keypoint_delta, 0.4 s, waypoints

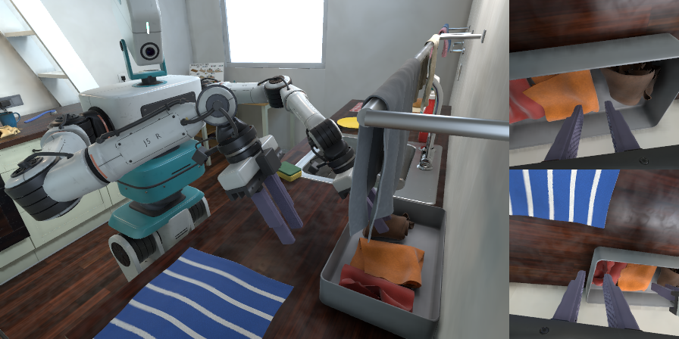R 46 341 440, 44 89 -10, 46 -13 88, 31. L 287 451 593, 53 81 -25, 48 -4 88, 37. Base. Camera 1444, -3 44 90, 100 6 0

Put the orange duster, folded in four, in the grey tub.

R499500501 L517554484502498500508494497 B500500500
